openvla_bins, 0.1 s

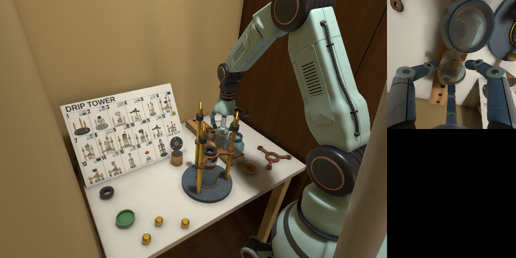R 124 3 980, -4 83 56, -94 15 -29, 59, tips 0 -37 147, 33 19 147, -33 19 147. Base. Camera 659, 4 -82 -56

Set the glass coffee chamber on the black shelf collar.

128 128 128 128 128 128 71 128 128 128 128 128 128 128 128 128 128 128 128
